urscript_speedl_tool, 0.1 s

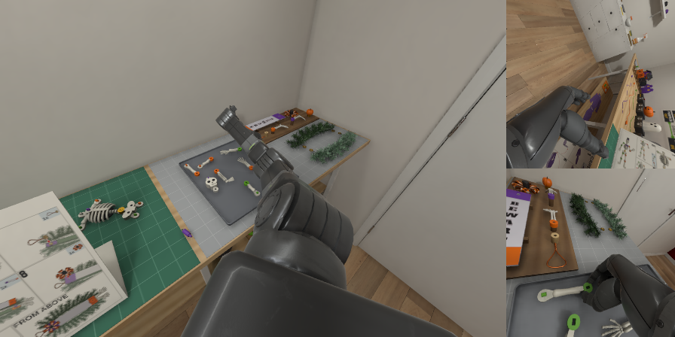R 8 531 745, -1 97 25, 100 0 5, 7, tips 15 30 124, 16 60 125, 7 44 72, -10 40 63, -21 39 57. L -592 451 -510, -93 6 35, 26 -57 78, 96, tips 15 12 123, 21 -106 124, 4 -106 125, -13 -107 122, -28 -104 102. Base. Head -69 41. Camera 554, 1 66 75, 100 -2 0

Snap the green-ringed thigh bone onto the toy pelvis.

speedl(in_tool([0.034, -0.066, -0.151, 0.09, -0.01, -0.33]), a=5) # right
rq_move(255) # right
set_thumb([0.000, 0.000, 0.000]) # right
set_index([0.000, 0.000, 0.000]) # right
set_middle([0.000, 0.000, 0.000]) # right
set_ring([0.000, 0.000, 0.000]) # right
set_little([0.000, 0.000, 0.000]) # right
speedl(in_tool([0.000, 0.000, 0.000, 0.00, 0.00, 0.00]), a=5) # left
rq_move(0) # left
set_thumb([0.000, 0.000, 0.000]) # left
set_index([0.000, 0.000, 0.000]) # left
set_middle([0.000, 0.000, 0.000]) # left
set_ring([0.000, 0.000, 0.000]) # left
set_little([0.000, 0.000, 0.000]) # left
set_base([0.000, 0.000, 0.00])
set_head([0.00, 0.00])
